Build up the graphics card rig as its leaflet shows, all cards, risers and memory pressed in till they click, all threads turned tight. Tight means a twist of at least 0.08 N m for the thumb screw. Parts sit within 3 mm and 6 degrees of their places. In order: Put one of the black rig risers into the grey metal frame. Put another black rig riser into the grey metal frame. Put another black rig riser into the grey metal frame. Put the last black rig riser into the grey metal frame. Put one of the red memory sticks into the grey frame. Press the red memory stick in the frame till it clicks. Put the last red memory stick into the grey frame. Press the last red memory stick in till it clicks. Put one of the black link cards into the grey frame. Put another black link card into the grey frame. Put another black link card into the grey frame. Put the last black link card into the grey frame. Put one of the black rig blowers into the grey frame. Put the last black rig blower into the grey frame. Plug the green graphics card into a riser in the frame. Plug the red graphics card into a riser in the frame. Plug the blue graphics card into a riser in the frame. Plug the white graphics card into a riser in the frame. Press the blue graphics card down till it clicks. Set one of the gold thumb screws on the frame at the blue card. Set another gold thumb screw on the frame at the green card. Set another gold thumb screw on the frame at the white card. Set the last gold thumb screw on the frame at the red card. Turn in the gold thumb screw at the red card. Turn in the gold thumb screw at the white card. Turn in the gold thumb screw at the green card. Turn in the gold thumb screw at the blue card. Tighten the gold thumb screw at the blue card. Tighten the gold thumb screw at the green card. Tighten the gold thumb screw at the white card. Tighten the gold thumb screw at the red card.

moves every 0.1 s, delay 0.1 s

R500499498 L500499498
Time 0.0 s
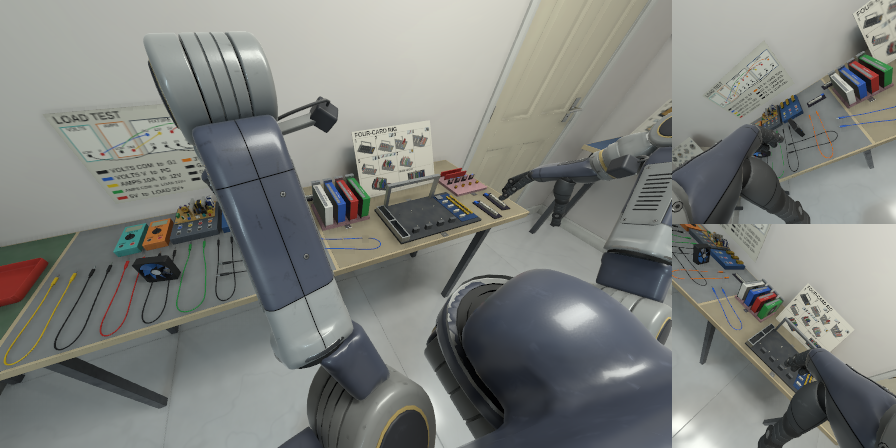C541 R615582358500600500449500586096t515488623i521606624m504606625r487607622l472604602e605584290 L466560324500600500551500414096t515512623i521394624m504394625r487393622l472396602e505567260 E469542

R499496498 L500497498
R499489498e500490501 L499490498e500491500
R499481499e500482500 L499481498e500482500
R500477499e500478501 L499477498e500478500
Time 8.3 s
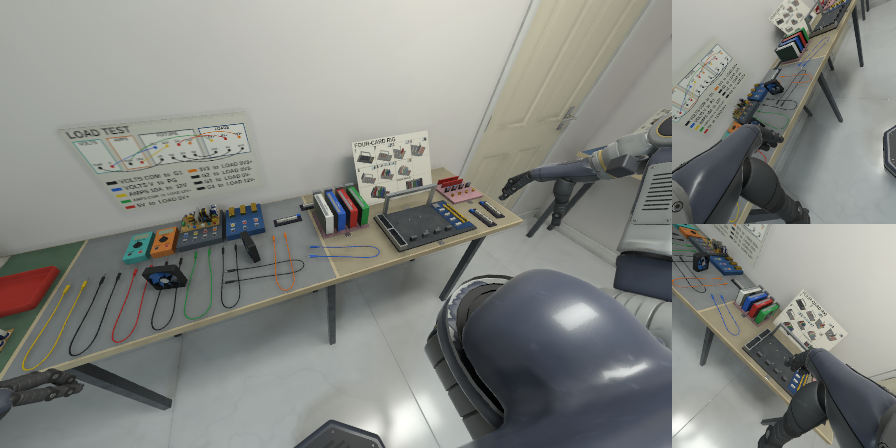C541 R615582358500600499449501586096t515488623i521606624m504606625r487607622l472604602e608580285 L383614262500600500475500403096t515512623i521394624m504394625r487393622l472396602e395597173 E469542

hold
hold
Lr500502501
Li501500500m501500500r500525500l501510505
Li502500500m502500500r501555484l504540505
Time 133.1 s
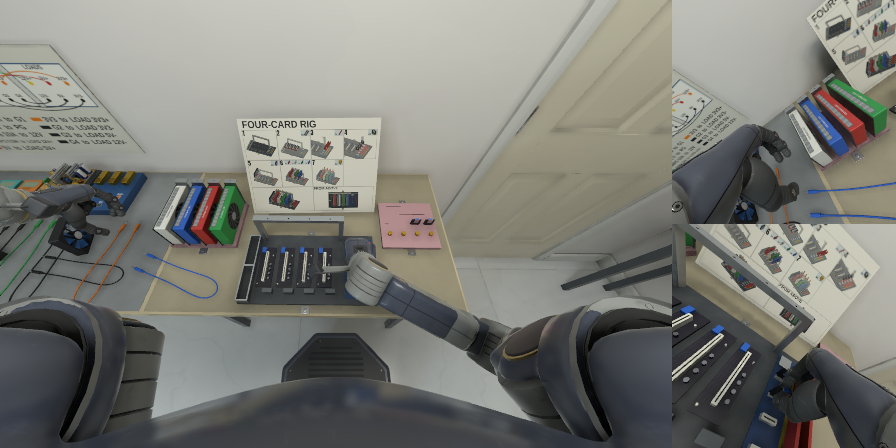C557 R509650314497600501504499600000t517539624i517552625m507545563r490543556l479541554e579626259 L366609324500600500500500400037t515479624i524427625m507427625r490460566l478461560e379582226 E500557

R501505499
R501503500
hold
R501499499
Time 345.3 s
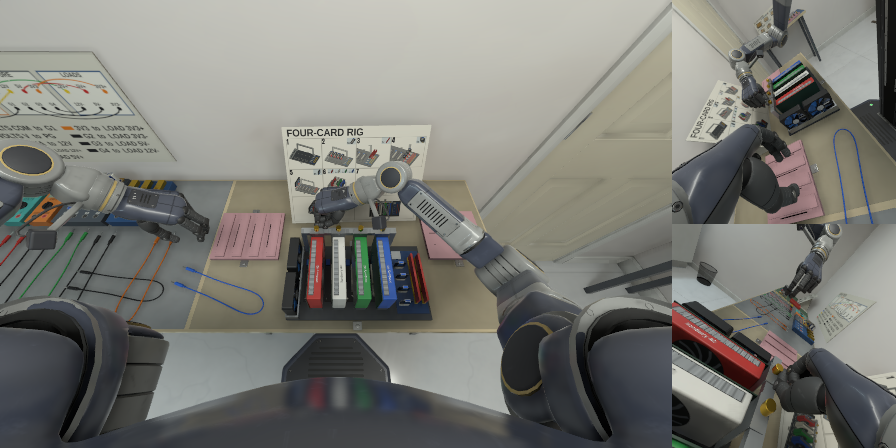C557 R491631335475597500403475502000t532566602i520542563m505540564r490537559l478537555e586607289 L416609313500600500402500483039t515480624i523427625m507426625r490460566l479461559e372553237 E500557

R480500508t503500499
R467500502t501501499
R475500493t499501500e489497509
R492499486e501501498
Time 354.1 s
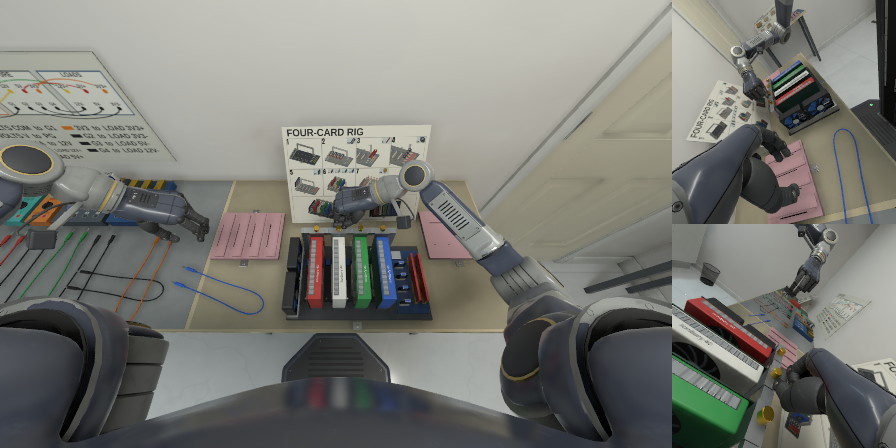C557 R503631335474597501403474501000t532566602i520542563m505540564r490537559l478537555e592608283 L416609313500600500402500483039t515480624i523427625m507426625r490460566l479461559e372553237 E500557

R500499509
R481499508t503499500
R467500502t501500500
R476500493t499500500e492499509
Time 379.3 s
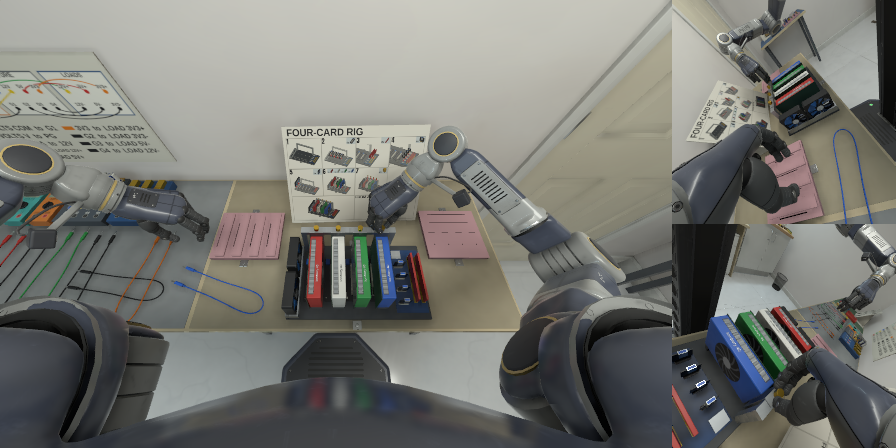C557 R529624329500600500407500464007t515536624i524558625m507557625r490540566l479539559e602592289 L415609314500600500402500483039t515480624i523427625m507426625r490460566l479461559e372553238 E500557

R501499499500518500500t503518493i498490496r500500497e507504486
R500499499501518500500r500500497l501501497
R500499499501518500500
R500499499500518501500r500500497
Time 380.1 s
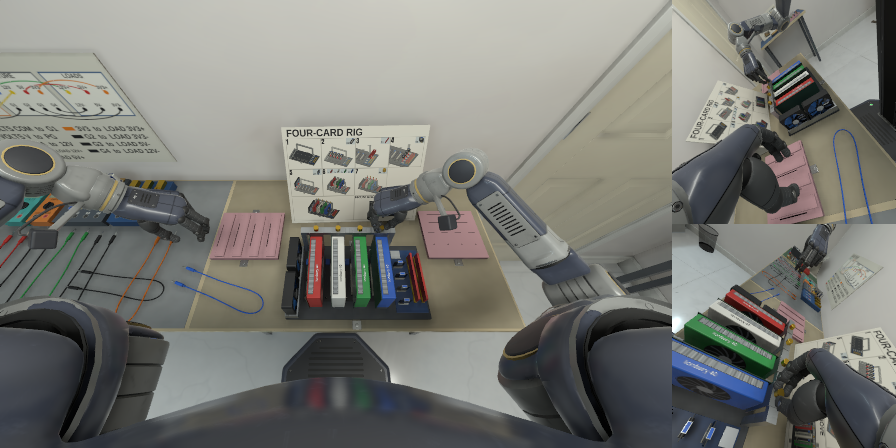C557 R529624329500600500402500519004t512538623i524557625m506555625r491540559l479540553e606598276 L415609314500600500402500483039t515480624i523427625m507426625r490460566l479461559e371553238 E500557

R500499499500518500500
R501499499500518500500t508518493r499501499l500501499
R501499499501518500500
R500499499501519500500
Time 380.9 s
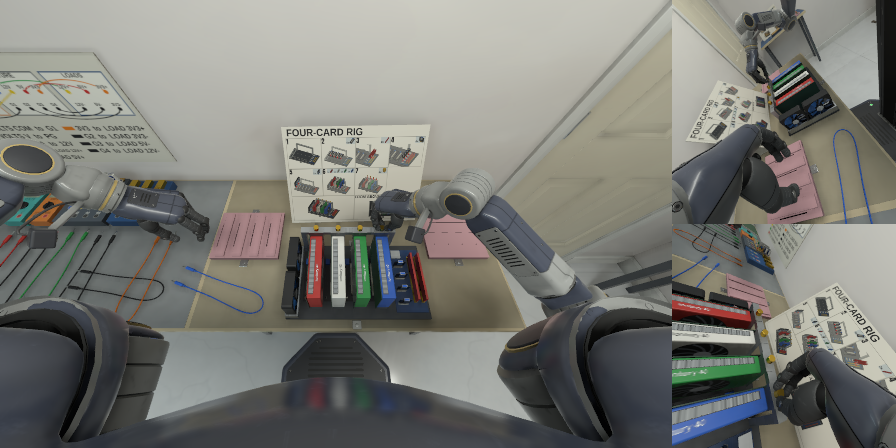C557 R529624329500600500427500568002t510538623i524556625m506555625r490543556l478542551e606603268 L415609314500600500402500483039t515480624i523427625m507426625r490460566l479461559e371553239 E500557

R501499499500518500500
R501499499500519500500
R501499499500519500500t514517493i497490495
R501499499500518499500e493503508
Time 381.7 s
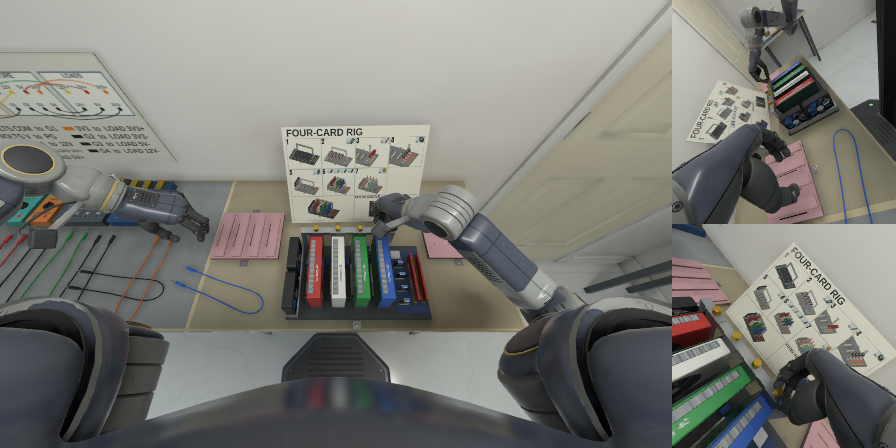C557 R530624329500600500466500594000t510539623i524557625m506552623r490543556l478542551e600608270 L415609314500600500402500483039t515480624i523427625m507426625r490460566l479461559e371553238 E500557

Rt513516494m500498499
R500498499t507507498i498494498m500499500
Rt500499500i500501500m500501500
R500498499t500498500i500502500m500502500
R500496498t501497500i500503500m500503500
R499489498500498500500t501497500i500503500m500504500
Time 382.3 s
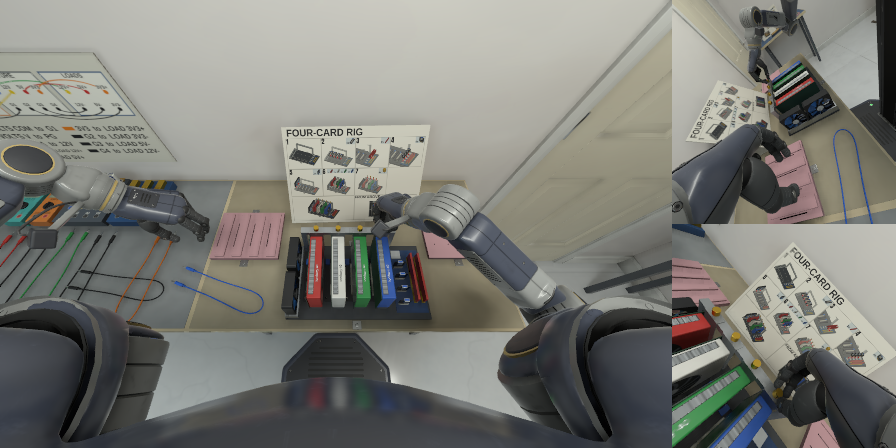C557 R530624329500600500466500594005t509537623i524560625m506554623r490543556l478542551e600608270 L415609314500600500402500483039t515480624i523427625m507426625r490460566l479461559e371553238 E500557

R498482498500495500500t502492501i500507500m500510501r500498502l500499502
R497481499500490500500t503492501i500506500m500510501r500499504l500499503
R497484500499485499500t504494501m500508502r500498507l501497504
R496489500500483500500i499501500l501499505
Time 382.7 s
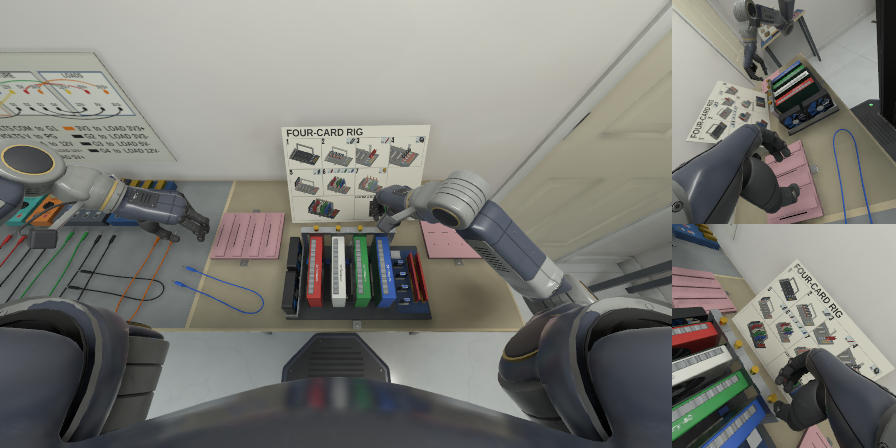C557 R528616329500600500455500589021t512530624i524566625m506564624r490542559l478541553e601605274 L415609314500600500402500483039t515480624i523427625m507426625r490460566l479461559e371553238 E500557

R495494500500483501500t502498500m501502501r500500504
R496497499500482500500t501499500r500500502l500500503
R495498499500482500500r500500502e505492504
R495498499500482500500l500500502
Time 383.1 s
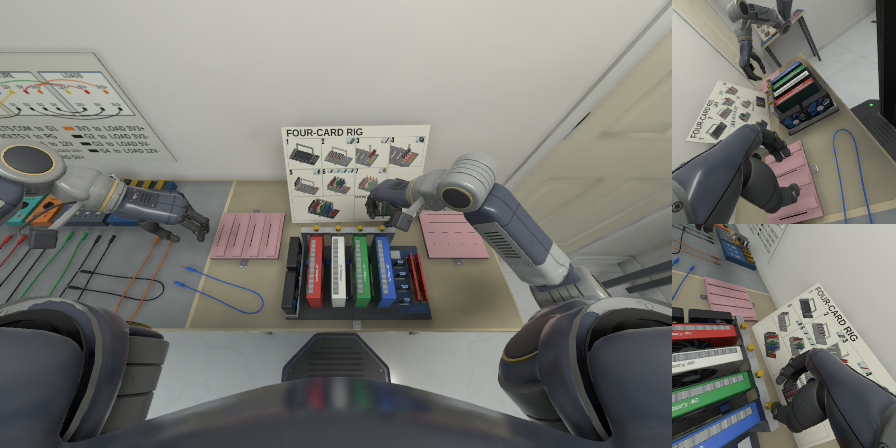C557 R526614329500600500432500574024t515528624i523566625m507566625r490541564l479539558e603601277 L415609314500600500402500483039t515480624i523427625m507426625r490460566l479461559e371553238 E500557

R495499499500482500500r500500502
R495499500500482501500r500499501
R495498500500482501500
R496498499500482500500
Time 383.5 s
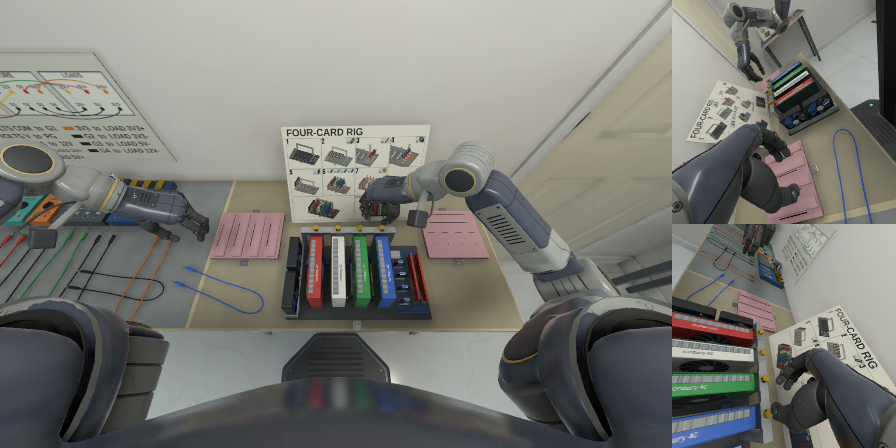C557 R524614329500600500417500555024t515527624i523566625m507566625r490541566l478539559e604598279 L415609314500600500402500483039t515480624i523427625m507426625r490460566l479461559e371553238 E500557

R495499499500482500500
R495499499500482500500
R495499499500482500500
R496499499500483500500e496492512
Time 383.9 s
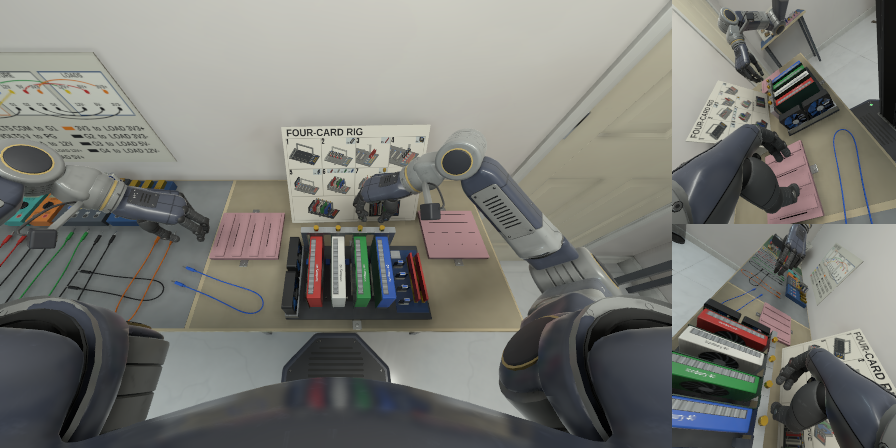C557 R521613329500600500404500526024t515527624i523566625m507566625r490540566l478539559e603596284 L415609314500600500402500483039t515480624i523427625m507426625r490460566l479461559e371553238 E500557

R495498499500483500500e496491513
R495498500500482501500e494493514
R495499500500482501500
R495499499500482500500
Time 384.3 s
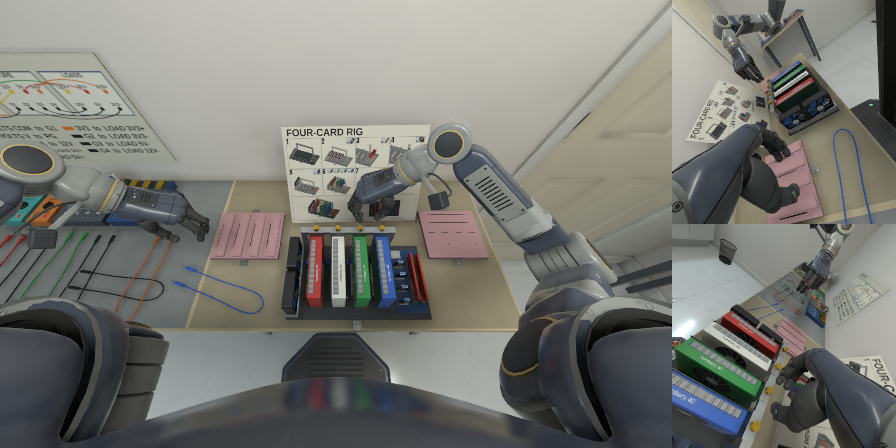C557 R519612329500600500400500499024t515527624i523566625m507566625r490540566l478539559e601593289 L415609314500600500402500483039t515480624i523427625m507426625r490460566l479461559e371553238 E500557

R495500499500482500500
R495503499500482500500
R496507499500483500500
R496514499500484500500
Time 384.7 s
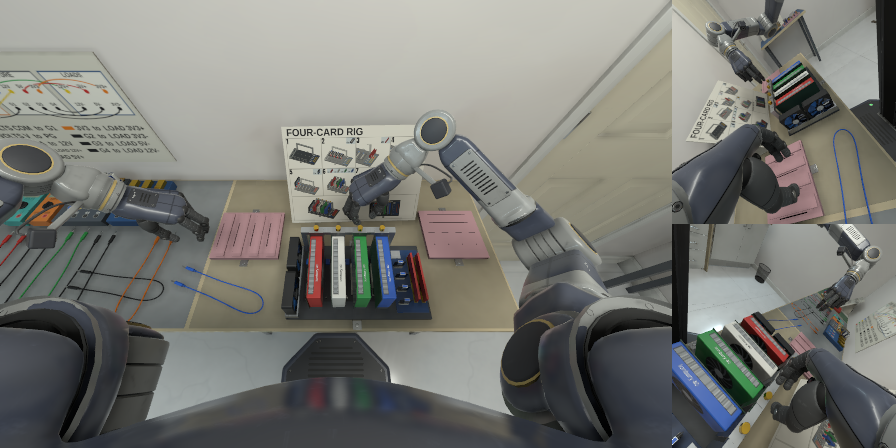C557 R516613329500600500404500471024t515527624i523566625m507566625r490540566l478539559e596591295 L415609314500600500402500483039t515480624i523427625m507426625r490460566l479461559e371553238 E500557

R497521499500486500500
R498522499500492500500e495504501
R500519499
R501511499
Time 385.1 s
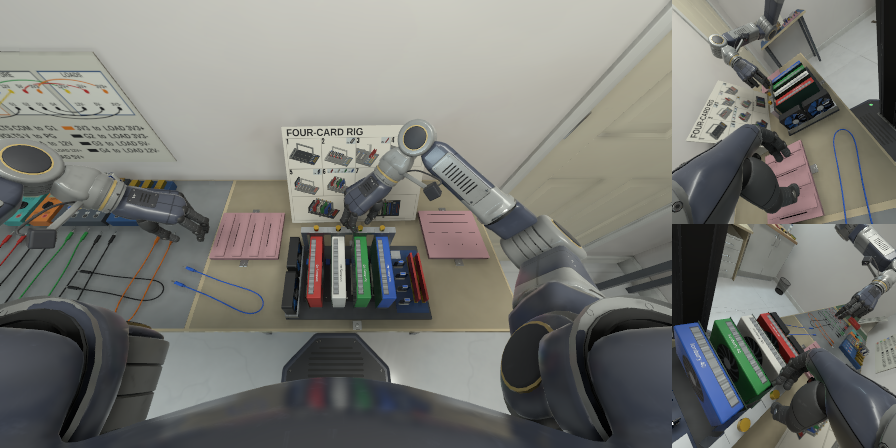C557 R515622329500600500410500456024t515527624i523566625m507566625r490540566l478539559e593592297 L415609314500600500402500483039t515480624i523427625m507426625r490460566l479461559e372553238 E500557

R501503499500500500500
hold
hold
R501499498t500504500i500495500m500495500
R502499498501500500500
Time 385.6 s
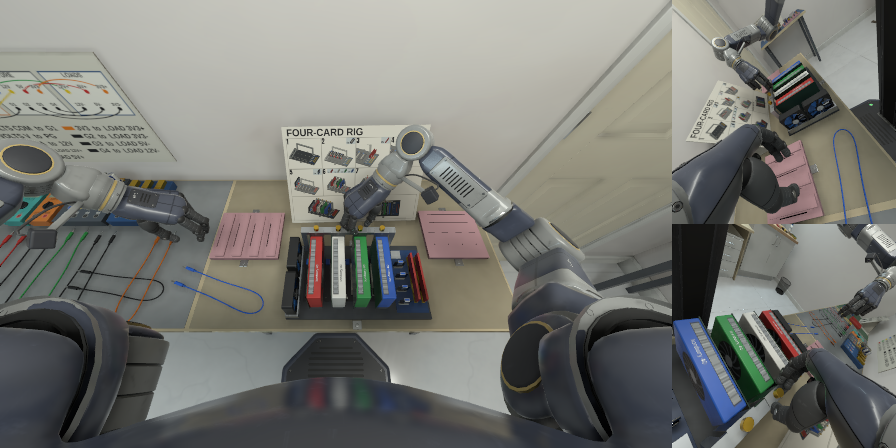C557 R515624329500600499410500456024t515527624i523566625m507566625r490540566l478539559e592593297 L415609314500600500402500483039t515480624i523427625m507426625r490460566l479461559e372553238 E500557

Rt500504500i500495500m500495500
Rt500504500i500495500m500494500
Ri500495500m500495500
R500499498500501500500t500503500i500495500m500494500
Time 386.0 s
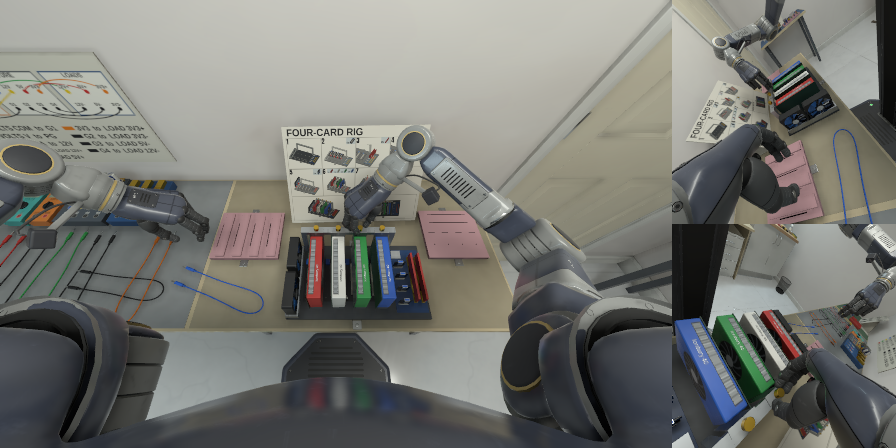C557 R515624329500600500410500456012t515533624i524560626m507559626r490540566l478539559e593594297 L415609314500600500402500483039t515480624i523427625m507426625r490460566l479461559e371553238 E500557

R501499498500508500500t500504500i500499499
R502500499500515500500t500502500m500500499
R502500499500518500500t501506498i499496498m499496497
R502500499500518500500t502512496i498491498m499492496r500500497l501500498
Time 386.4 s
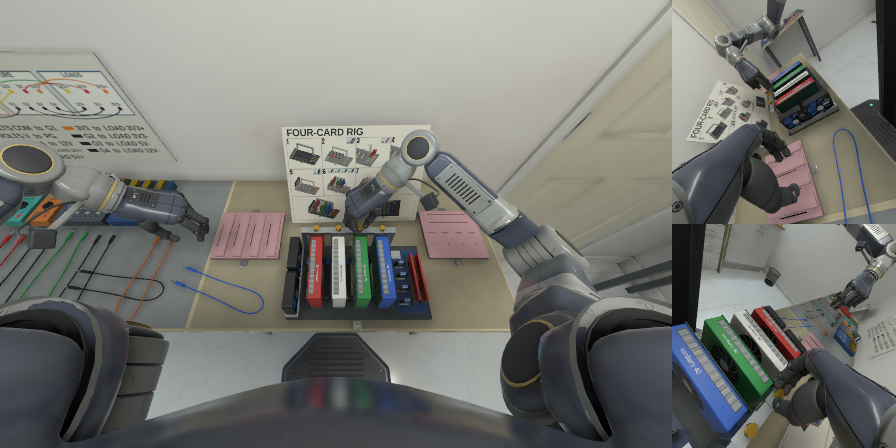C557 R515624329500600500405500470009t515535624i524559625m507557626r490540566l478539559e594595294 L415609314500600500402500483039t515480624i523427625m507426625r490460566l479461559e372553238 E500557

R501499499500518500500t503518493i498488497m499489495
R501499499500518500500t502511496i499492498m500492497r500500497l501500497e507504489
R501499499500518500500r500500497
R502499499501518500500t503512496r500500497l500500498
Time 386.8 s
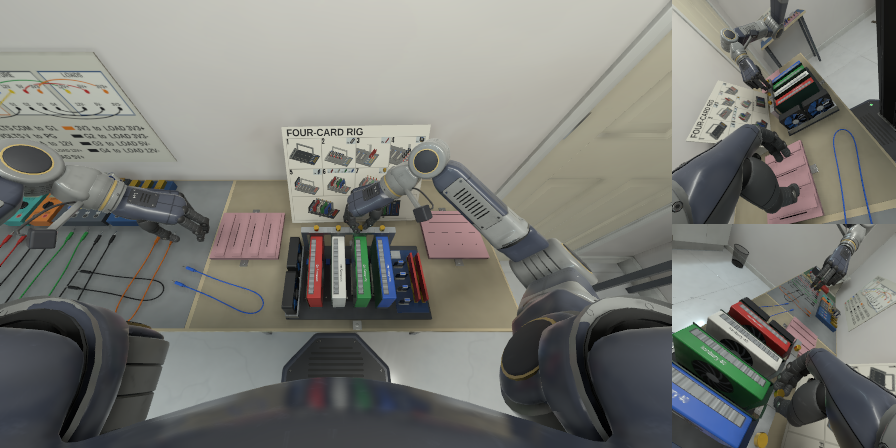C557 R515624329501600500400501498005t514536624i524556625m506556625r490540563l479539557e597598289 L415609314500600500402500483039t515480624i523427625m507426625r490460566l479461559e372553238 E500557

R502500499501518500500t504512496r500500497l500500498
R502499499500518500500t504511497i498494498r500500497l500500498
R502499499500518500500t505513496i498493497m499492496l500501498
R501499499500518500500t506511496r500501498l500501498e502504492
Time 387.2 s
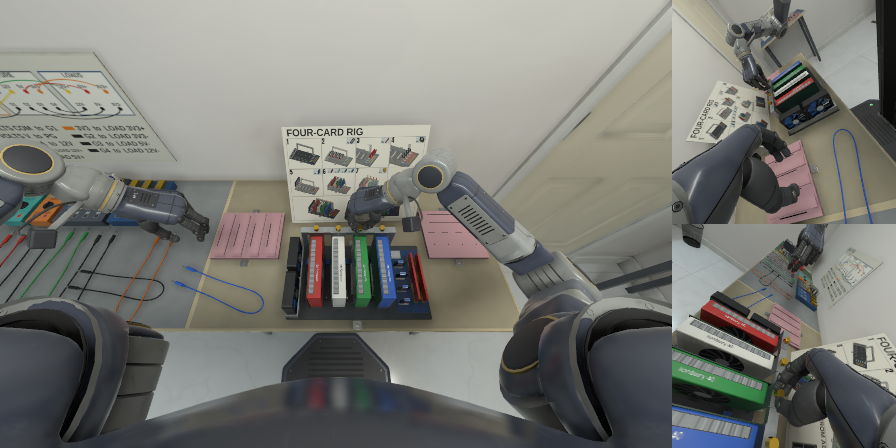C557 R515624329500600500403500525005t512537623i524556625m507556626r490540559l479540554e599601284 L415609314500600500402500483039t515480624i523427625m507426625r490460566l479461559e372553238 E500557

R501499499500518500500t507513495m499491495r500501498l500501498
R502499499500518500500t507515494i498493497m499490495l500501498
R502499499501518500500t508516494i497492497r499501499
R501499498501518500500l500501499
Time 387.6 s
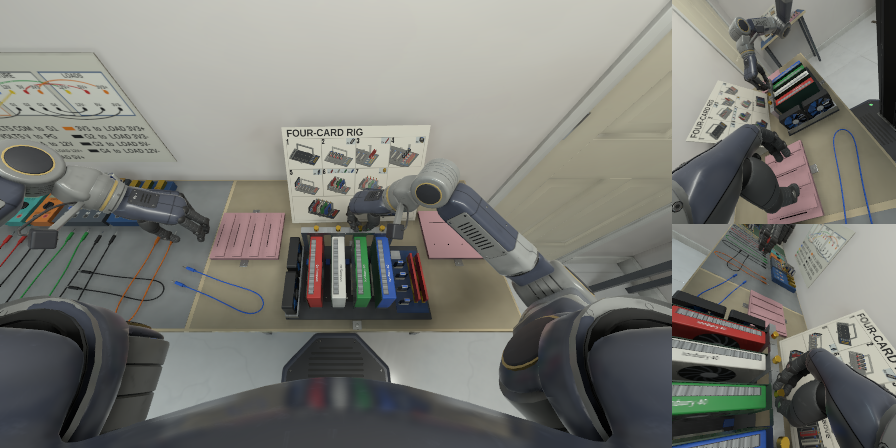C557 R515624329500600500414500551004t512537623i525555625m506556625r491541557l478541552e599604280 L415609314500600500402500483039t515480624i523427625m507426625r490460566l479461559e372553238 E500557

R501499499500518500500t509515495r499501499e497504499
R501499499500518500500
R502499499500519499500
R502499499500519500500t510516495m499489495r500502499
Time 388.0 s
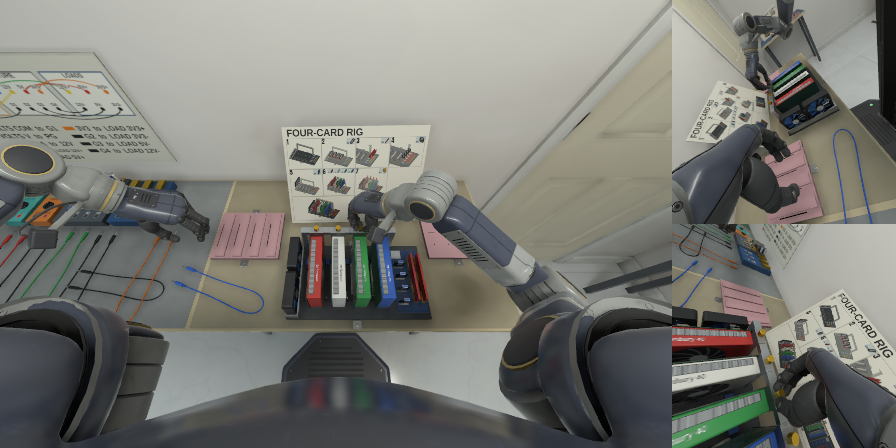C557 R515624329500600500431500572004t513537623i524555625m506557625r490542556l478542551e597606279 L416609314500600500402500483039t515480624i523427625m507426625r490460566l479461559e372553238 E500557

R502499500500518500500
R502499500500518500500
R502500500500519499500
R502500500500518499500e490502509
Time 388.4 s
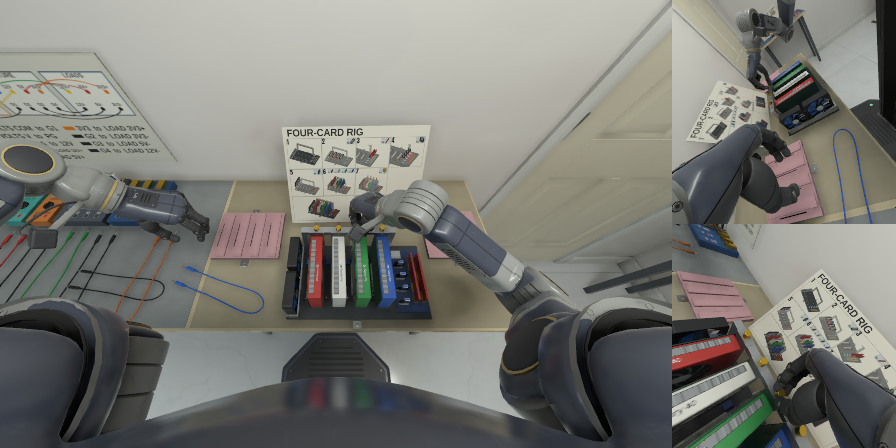C557 R515624329500600500453500588004t513537623i524554625m506557626r490543556l478542551e593610280 L416609314500600500402500483039t515480624i523427625m507426625r490460566l479461559e372553239 E500557

R503499500500511500500
Rm500487493
hold
Rt499513495
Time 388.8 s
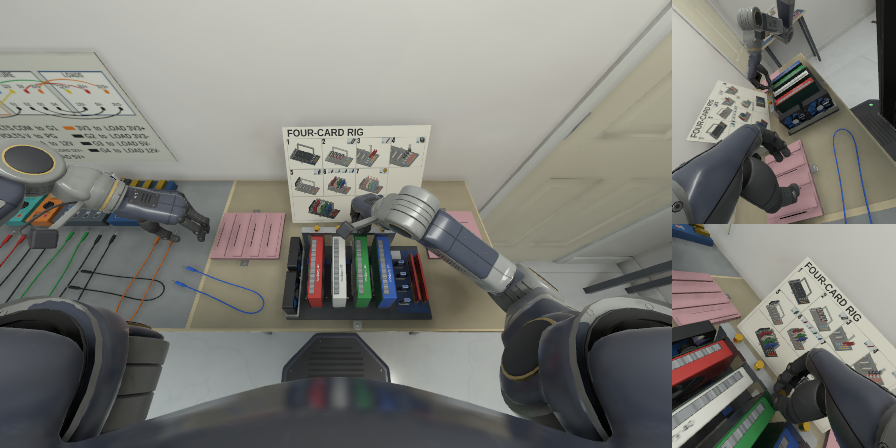C557 R515624328499600500465500594002t521539623i523553625m506557626r490543556l478542551e590610281 L416609314500600500402500483039t515480624i523427625m507426625r490460566l479461559e372553238 E500557

Rt498510496i499496498m499490495
Rt499503499i500498500m499497499
R504499499500500499500t500499500i500501500m500501500
R503498499t500498500i500502500m500502500
R503497499t500497500i499503499m500503499
R502490499500498500500t499496500i499503500m500504500
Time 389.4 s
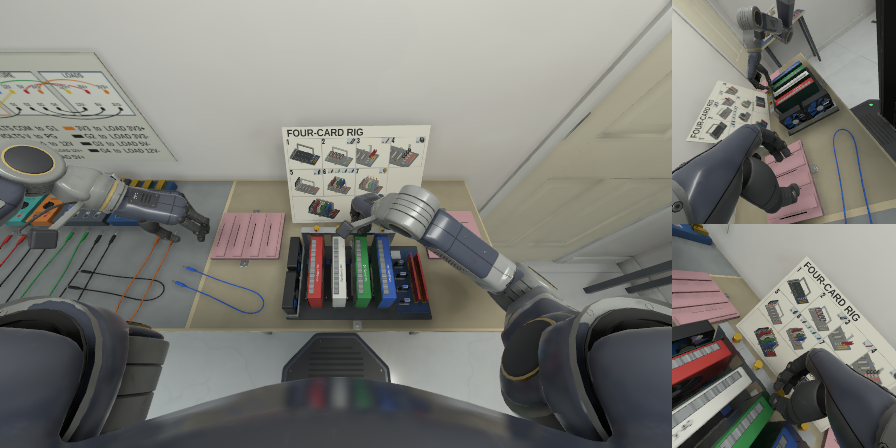C557 R515624329500600500466500594007t521537624i524557625m506559626r490543556l478542551e590610282 L416609314500600500402500483039t515480624i523427625m507426625r490460566l479461559e372553238 E500557

R500482499500495500500t496490501i500508500m500507500r500498504l500498504
R497481499499490500500t495493501i500508500l500499503
R496484499499485499500t496495500r500498507l501498506
R495489499500482500500t497498500r500500504l501500503
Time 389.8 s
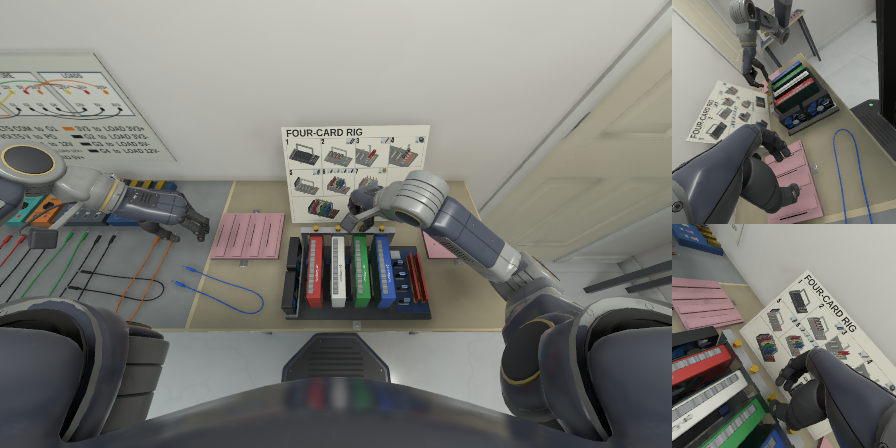C557 R514617329500600499456501590022t517529624i523565625m506566626r490541559l478541554e590607286 L415609314500600500402500483039t515480624i523427625m507426625r490460566l479461559e371553238 E500557

R495494499500481501500r500500503l500500503
R496497499500482500500r500500502l500500502e507493502
R496498499500482500500r500500502
R495498499500482501500r500500502
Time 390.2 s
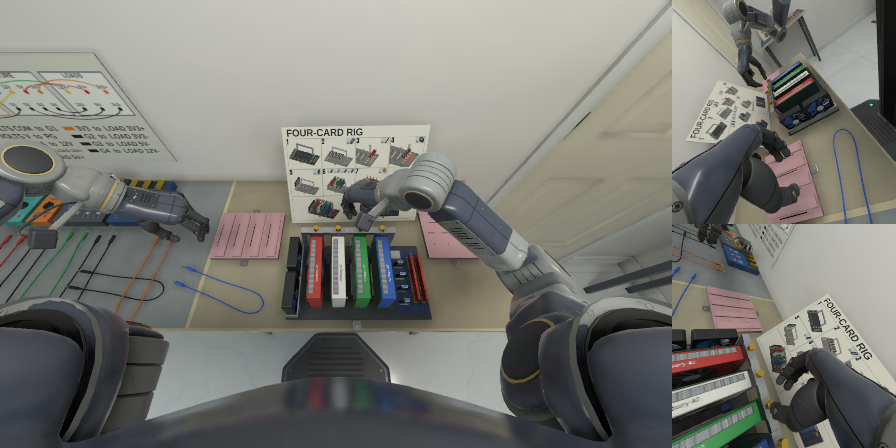C557 R512614329501600500433501574025t515527624i523566625m506566626r490541563l478540558e592603288 L415609314500600500402500483039t515480624i523427625m507426625r490460566l479461559e371553238 E500557

R495498500500482501500r500500502l501500501
R495499500500482500500
R495499499500482500500r500499501
R496498499500482500500l500499501
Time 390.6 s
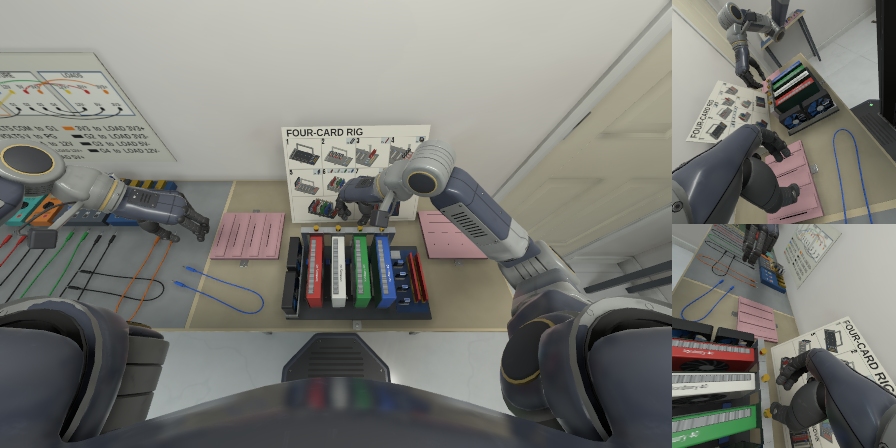C557 R509614329501600500415501552025t515527624i523566625m506566626r490541566l479540559e593601290 L415609314500600500402500483039t515480624i523427625m507426625r490460566l479461559e371553238 E500557

R496498499500482501500
R495498499500483501500
R495498499500483500500e498491510
R495499499500482500500
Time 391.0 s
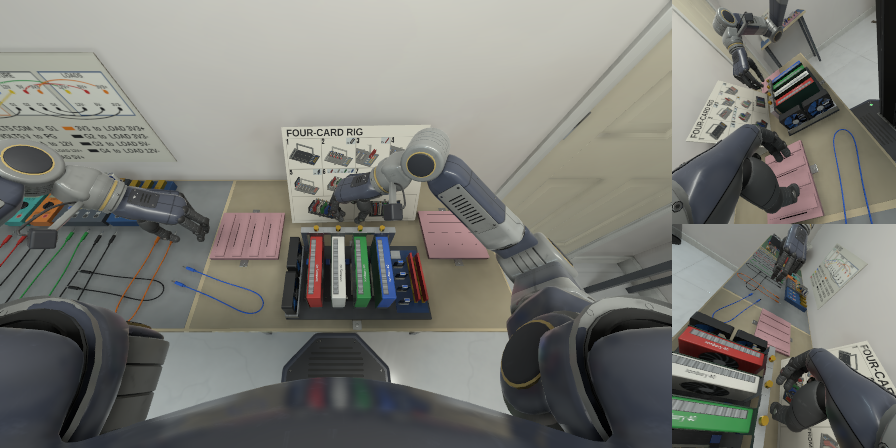C557 R507613329500600500404500527025t515527624i523566625m506566626r490540566l479539560e592599293 L415609314500600500402500483039t515480624i523427625m507426625r490460566l479461559e371553238 E500557

R495499500500482500500
R496498500500482500500
R496499499500482500500
R496499499500482501500
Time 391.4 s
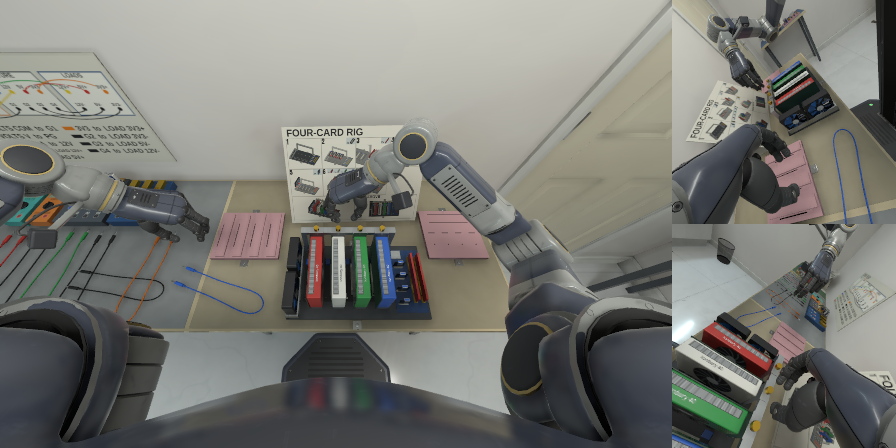C557 R504613329501600500400501499025t515527624i523566625m506566626r490540566l479539560e590595297 L415609314500600500402500483039t515480624i523427625m507426625r490460566l479461559e372553238 E500557

R495500499500482501500
R495503499500482500500
R496507499500483500500
R496514499500484500500e491498507
